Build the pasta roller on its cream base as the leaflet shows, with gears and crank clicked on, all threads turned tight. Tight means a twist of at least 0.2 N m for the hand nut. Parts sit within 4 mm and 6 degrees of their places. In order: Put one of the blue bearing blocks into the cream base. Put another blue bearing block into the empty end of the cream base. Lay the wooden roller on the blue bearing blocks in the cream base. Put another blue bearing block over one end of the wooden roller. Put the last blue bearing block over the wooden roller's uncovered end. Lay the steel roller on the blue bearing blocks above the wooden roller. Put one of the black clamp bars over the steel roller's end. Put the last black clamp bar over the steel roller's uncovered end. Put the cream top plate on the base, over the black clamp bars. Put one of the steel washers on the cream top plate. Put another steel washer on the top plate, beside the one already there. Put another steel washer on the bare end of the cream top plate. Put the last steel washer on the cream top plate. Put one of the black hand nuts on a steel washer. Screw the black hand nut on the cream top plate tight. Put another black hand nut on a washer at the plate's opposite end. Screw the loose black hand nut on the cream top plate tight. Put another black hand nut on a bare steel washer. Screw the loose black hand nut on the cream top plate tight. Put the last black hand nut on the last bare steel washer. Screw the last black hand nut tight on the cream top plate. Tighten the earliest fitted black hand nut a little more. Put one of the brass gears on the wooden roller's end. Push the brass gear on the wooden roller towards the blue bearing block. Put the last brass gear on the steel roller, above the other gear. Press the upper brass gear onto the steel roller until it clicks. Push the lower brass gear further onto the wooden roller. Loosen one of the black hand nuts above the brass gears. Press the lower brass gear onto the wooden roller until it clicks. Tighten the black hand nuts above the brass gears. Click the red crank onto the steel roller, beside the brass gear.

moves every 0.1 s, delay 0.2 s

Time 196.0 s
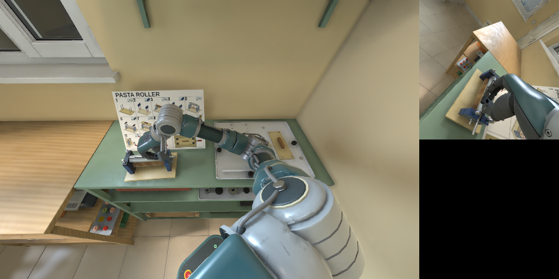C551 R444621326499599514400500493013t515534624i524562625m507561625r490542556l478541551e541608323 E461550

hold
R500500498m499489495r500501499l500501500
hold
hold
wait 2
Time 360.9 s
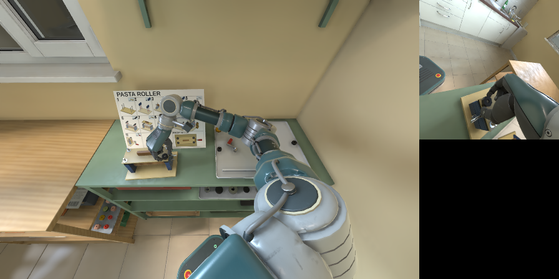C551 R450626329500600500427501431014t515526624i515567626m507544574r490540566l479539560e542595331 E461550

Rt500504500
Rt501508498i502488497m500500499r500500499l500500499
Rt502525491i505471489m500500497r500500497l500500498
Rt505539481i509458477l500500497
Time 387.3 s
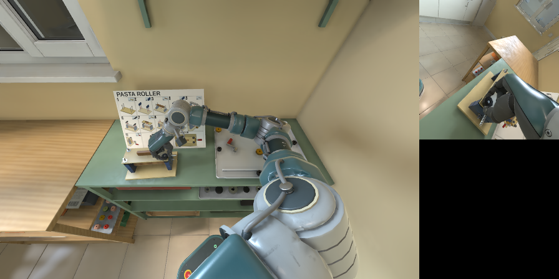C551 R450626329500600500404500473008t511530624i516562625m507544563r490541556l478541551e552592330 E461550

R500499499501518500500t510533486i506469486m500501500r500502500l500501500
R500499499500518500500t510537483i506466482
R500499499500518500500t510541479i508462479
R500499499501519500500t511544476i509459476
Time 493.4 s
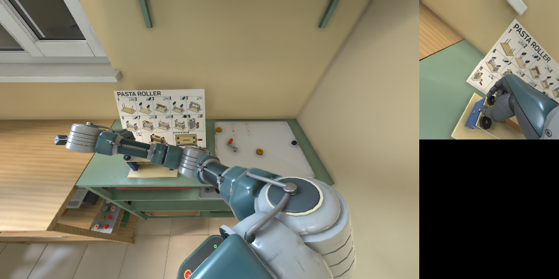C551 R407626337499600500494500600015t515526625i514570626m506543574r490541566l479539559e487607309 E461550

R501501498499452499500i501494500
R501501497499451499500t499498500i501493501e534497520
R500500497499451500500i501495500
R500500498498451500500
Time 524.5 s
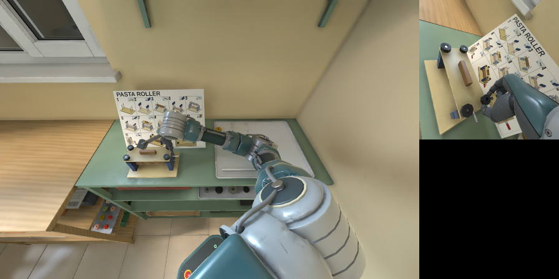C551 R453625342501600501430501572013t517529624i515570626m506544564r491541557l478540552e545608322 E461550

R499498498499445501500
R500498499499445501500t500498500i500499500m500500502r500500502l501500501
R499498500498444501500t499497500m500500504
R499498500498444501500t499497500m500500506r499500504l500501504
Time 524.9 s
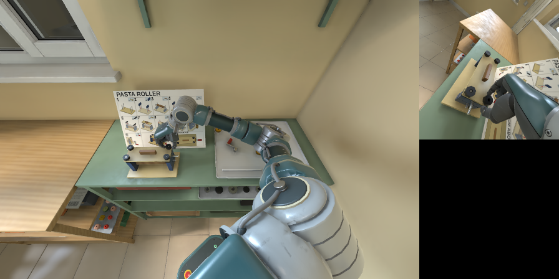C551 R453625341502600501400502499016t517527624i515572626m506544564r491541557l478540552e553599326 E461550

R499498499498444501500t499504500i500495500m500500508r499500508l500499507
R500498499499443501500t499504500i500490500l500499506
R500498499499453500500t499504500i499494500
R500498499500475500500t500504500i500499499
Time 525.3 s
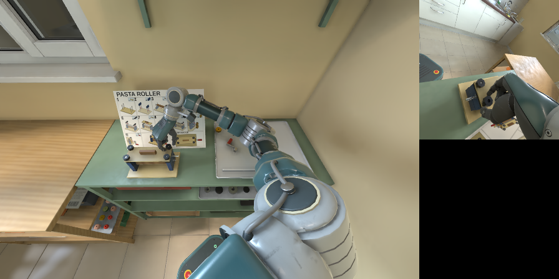C551 R452625341500600500433500425014t516527624i515569626m506543572r490540563l479539558e540596330 E461550

R501499499501503500500i500500499
R501500498501532500500t500502500i501493499
R500501498501550500500t500506498i501487497m500500498r500500498l500501498
R500500498501556500500t501511496i502482495m500500497r500500497l501500497
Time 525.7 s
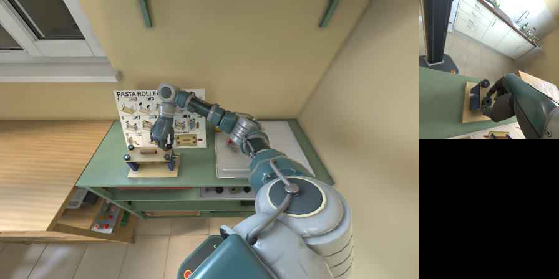C551 R453625341500600501451501413010t515530624i515567625m506544574r490541566l479539560e532594332 E461550

R499500499501557501500t502512496m500500497l501500497
R499500500502557501500i503483495m500500497r500500497l501501497
R500500500502556501500m500500497r500500497l501501497e520511487
R501500500502555501500m500500497
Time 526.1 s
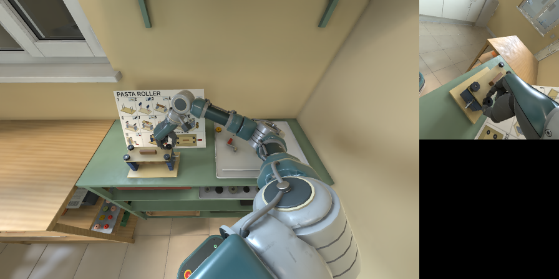C551 R452625341501600500403501476008t515531624i515564625m506544571r490540563l479539557e549597328 E461550

R501499500502555501500i502484495m500500497r500500497l500500498
R501499500502556500500m500500497l500500498
R501499501502557500500
R502498501502558500500m500500497r500501498l500501498
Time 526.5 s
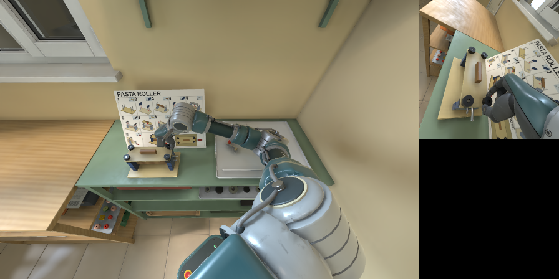C551 R452625341500600500415500553008t516531624i516565626m506544567r490541559l479540554e553602324 E461550

R502497500502551500500
R502498499502530500500
R502498499501511500500m500501499r499501499l500501499
hold
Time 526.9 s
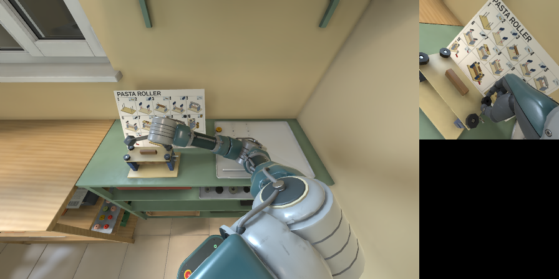C551 R453625341500600500473500596008t518531624i516565626m506544564r490541557l479541552e537611321 E461550

hold
R503497499501501499500t498508498i501489497
R503497499501497499500t499502500i500497500
R503498499500477499500t500499500i500501500
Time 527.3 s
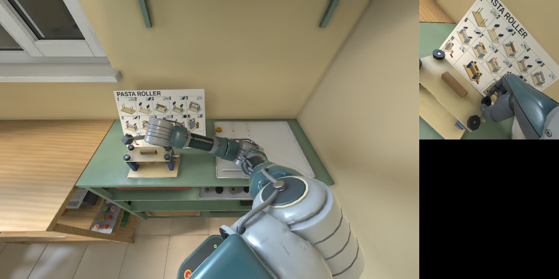C551 R453625341500600500477500597009t518531624i516564626m506545563r490542557l478542551e534612320 E461550

R502499499499456499500t500498500i500501500
R501500499499446499500t500498500i500501500
R500500498498444500500t499497500i500501500
R499500497498444500500t499496500i501503499m500499503r500500502l500499502
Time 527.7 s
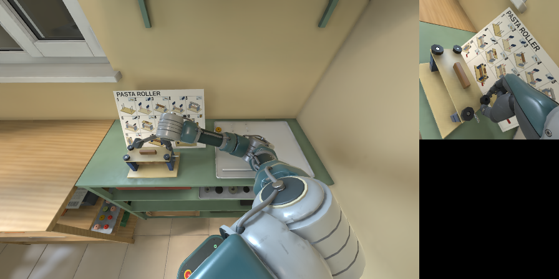C551 R453625342501600500439501579012t518529624i516568626m506545563r490542557l478542551e542609322 E461550

R498499497498445500500t498496500i500501498m500499507
R499499498498446501500t498497500m500498507r500499506l501498505
R500498499498446501500t498498500m500500506r500499504l500499503
R500498500499445501500m500500504l501498504
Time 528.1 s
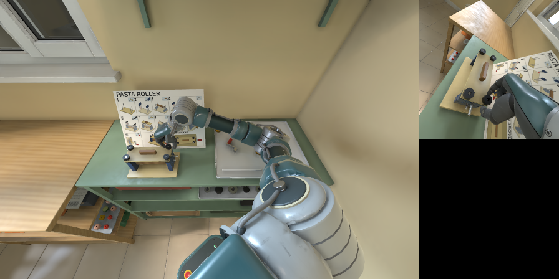C551 R453625341503600500401502511017t517525624i515571625m506543568r490542558l478541553e553600325 E461550

R499498500499444501500t499501501i500501501m500501504r500499505l501499504
R499498500498443500500t499507501i500495501
R500498500499445500500i500490500r500500503
R500498499499462500500t500506500i500489500
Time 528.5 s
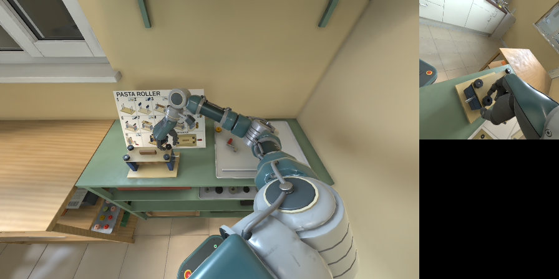C551 R453625341501600501424501435018t515524625i515572625m507543574r490540564l479539558e543596330 E461550

Rt500502499i500498499
R502500499501515500500t500506498i501495498m500500499r500500499
R502501498502541500500t501511497i502490497m500500497r500500497l500500498
R501500498502554500500t501514496i502486496l501500497
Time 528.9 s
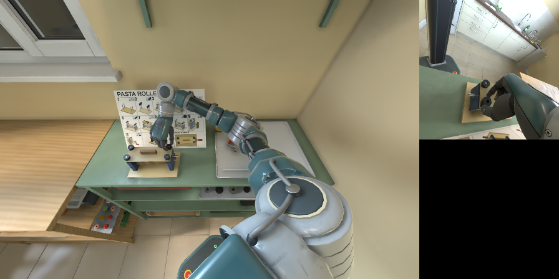C551 R453625341501600500457500410010t515530625i515567626m507544575r490540566l479539559e531594332 E461550

R500500498501558500500t503513496i502485496m500500497r500500497
R499500498501557501500m500500497r500500497l501501497
R499500499502556501500m500500497e527508487
R500500499502555501500t503511497m500500497r500500497l500500498e514514487
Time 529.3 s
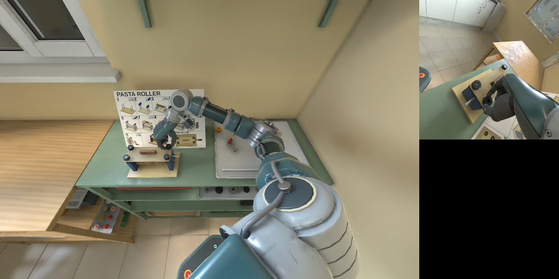C551 R453625341502600500406502466007t514533624i515567625m507544571r490540563l479539556e546597329 E461550

R500500500502555501500i502485496m500500497r500501497l500500498
R500500500502556501500
R500499500502557500500m500500497r500501497l500501498
R501498500503557500500
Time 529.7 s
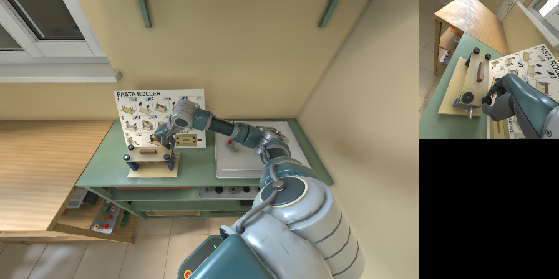C551 R453625342501600500410501543007t516533624i516567625m507544567r490541559l479540554e553601325 E461550

R501498501503557500500t499510497i501486496m500500497
R501498500502543500500t499506498i501494498m500500499
R501498500501520500500t499501500i500501500m500500502r500500501l500500501
R502498500500491500500t499500499i500503500
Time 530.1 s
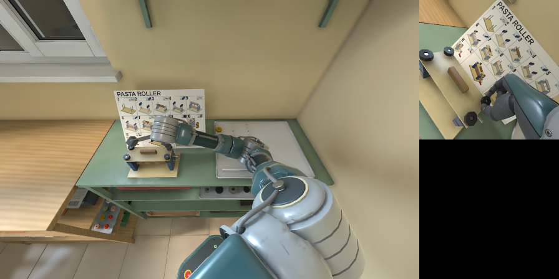C551 R453625341500600500470500595008t518532624i515566625m507544564r490541557l479540552e539610321 E461550

R502499499500463499500i500503500
R501501498499447499500t499500499i500503500
R500501498499443499500t499498500i500504500
R499500497498443500500t500497500i500504500
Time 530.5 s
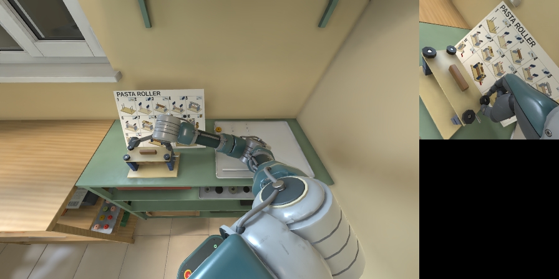C551 R453625342501600500448500585011t517530624i516568625m507544566r490541558l478540553e540610322 E461550

R498498497498443501500
R499498498498444501500t500497500i500501500m500500501r500500501l500499501
R500498499498445501500t499496500i500498500m500499504r500500503l501499504
R500498500498445501500m500500506r500500504
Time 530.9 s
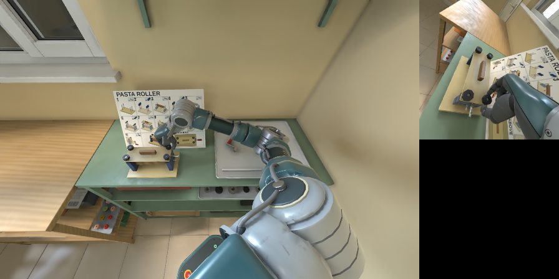C551 R453625341502600500402502520016t517527624i516573625m507544566r490541558l478540553e553601325 E461550

R499497499498444501500m500500505r500500504l501500504
R499497499498443501500t499504500i499501500m499500504r500499505l500500504
R500498499498443501500t499507501i499501500
R500498499499454500500t499503500i500496500m500500501r500500502l500500501
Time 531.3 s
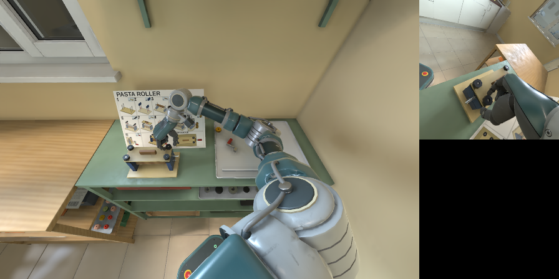C551 R453625341502600501419502442018t516524624i516571625m507544572r490541563l479539557e545596329 E461550

R500498499500475500500t500499500i500499500m500500501r500500501
R500499499500503500500t500503500i500494500
R501501498501532500500t500503500
R501501498502550500500
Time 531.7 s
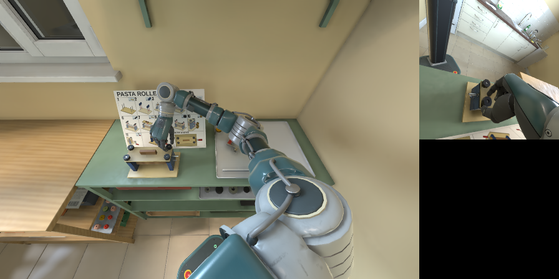C551 R453625341501600500459501409014t515528624i515570625m506543574r490540566l479539559e531594332 E461550

R500500498502556501500t500500499i500498500
R499500498501557501500t501505498i501493498m500500499r500500499
R498500499501556501500t501510497i502487496m500500497r500500497l500500497
R499500500502555501500t501512497i502485496l501500497e519510488
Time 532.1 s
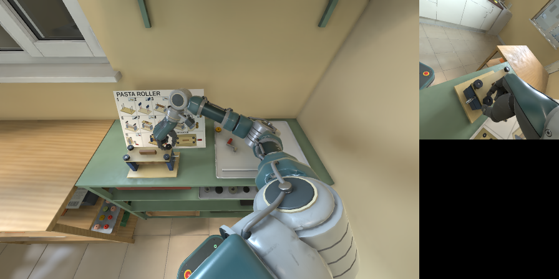C551 R453625341501600501409502458010t515531624i515568626m506543574r490540566l479539559e545597329 E461550

R500499501503555501500m500500497r500500497
R500499501503556501500m500500497r500500497l501501498
R500499502502557501500t500509497m500500497r500500497l500500498
R501498502502557501500t499509497m500500497r500500497l500500498
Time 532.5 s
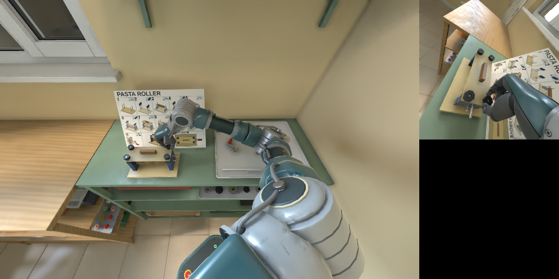C551 R453625341501600500407501536006t517534623i517567625m506543571r490540563l479539556e553600325 E461550

R501497502503558500500m500500497r500500497l500500498
R502497502503551500500
R503497501502530500500t497510497m500500497r500501498l500501498
hold
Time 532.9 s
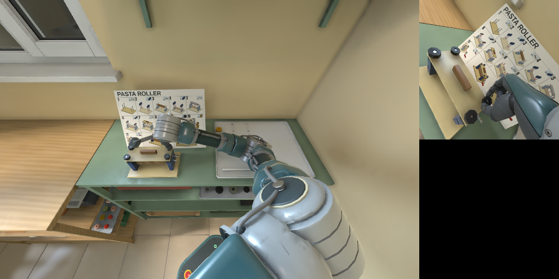C551 R452625341500600499462501593006t518533623i517566625m506543567r491540559l479540554e541609322 E461550

R504497500501503499500
Rt496511496i500488496m500501498r499501499l500501499
hold
R503498500t497507498i500492498
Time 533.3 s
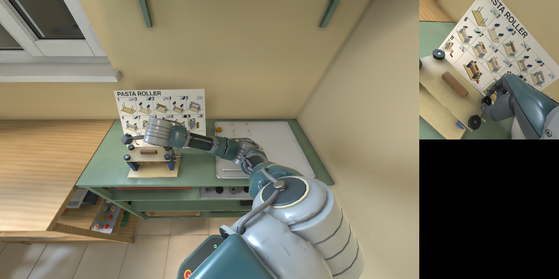C551 R453625341500600500479500598007t519533624i517566625m506543564r491541558l479541552e534612321 E461550

R502498500501501500500t500502500i501498500m500499501r501500500l500499500
R501499500501494500500t500499500i501501500r501499501
R500500500501473500500t500499500i501501500
R500501499500453499500t498498500i500502500
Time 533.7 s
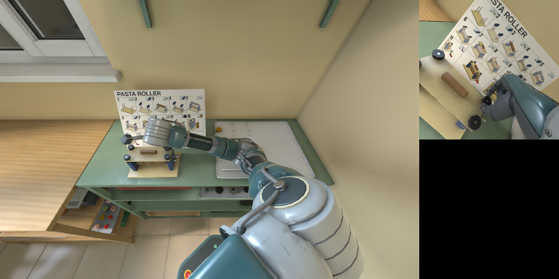C551 R452625341500600500478500598008t520532624i517567626m506544564r490541557l478541552e534612321 E461550

R501501499499444499500t498498500i500503500
R500500499498443500500t499497500i500503500
R499499498498444500500t500498500
R499499498499445501500t500498500m500500501l500500501
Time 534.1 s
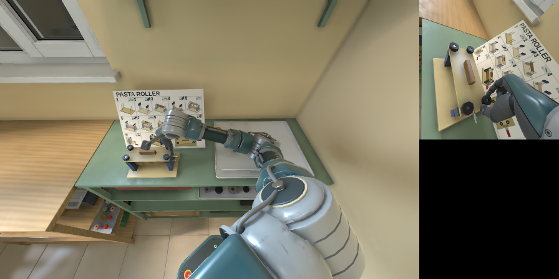C551 R452626341502600501422501563012t519529624i517570626m506543564r491540558l478540552e547606323 E461550

R499499499499445501500t498497500i499500500m500500505r499500503l500500503
R500498500499445501500t497496501m500500506r499499504l500499503
R499498500499445501500i498500500m500500506l501499506
R499498499499444500500t498502500i499498500m500501506r500500506l501499506
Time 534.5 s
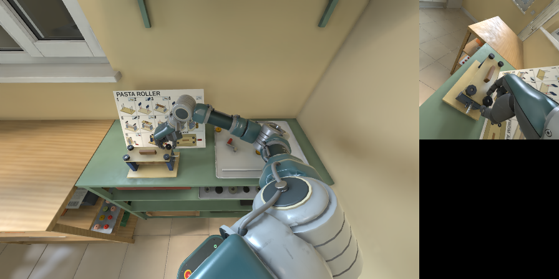C551 R452626341501600501401501487016t518526624i517571626m506543567r490540560l478540553e552598327 E461550

R500498499499443499500t499506500i499492500
R500498500499447499500i499494500
R500498499499466500500t500505500i500494500m500500501
R500499499500491500500t500503499i501495499
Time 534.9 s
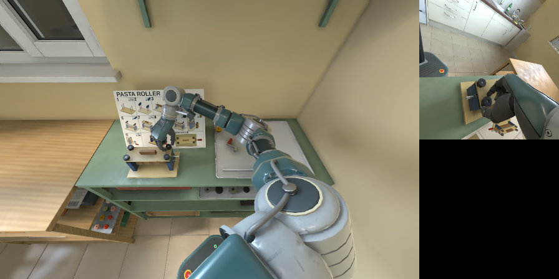C551 R452625341500600501442501419012t515528625i515567626m506544574r490540566l479539560e538595331 E461550

R501500498501521500500t500508497i501491497m500500498r500500498l500500498
R501501498501544500500m500500497r500500497l501500497
R501501498501555500500i501493498m500500497r500500497
R500500498501557501500t502508498i501492498m500500497r500500497l501500497
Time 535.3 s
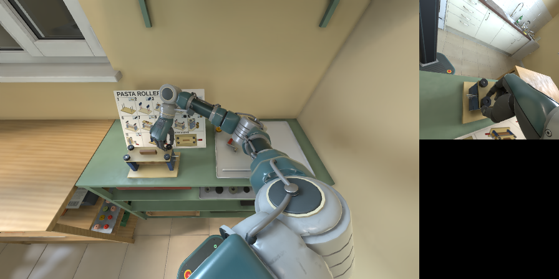C551 R452625341500600501440501420011t514528624i515565625m506544573r490540565l479539559e534594332 E461550

R500500497502556501500t503509498i502490497m500500497r500500497
R499500497502555501500t503511498i502488497m500500497r500500497l500500498e522514485
R499500497501555501500t503512497i502486496m500500497r500500497l500500498e508521484
R499499498501555501500t504513497i502485496m500500497l500500498
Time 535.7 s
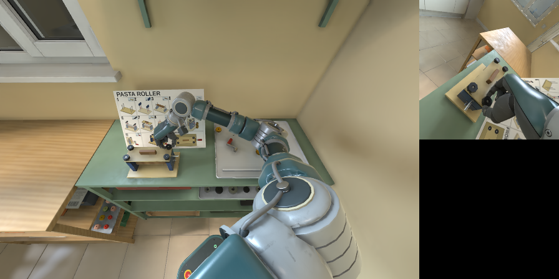C551 R452625341501600501401501489010t514530624i515565625m507544570r490540561l479539556e551597328 E461550

R499499498502556501500m500500497r500501497l500501498
R499499498502557501500m500500497l500501498
R499498498502557501500e461519495
R499498499502556501500t502510497i502487496m500500498
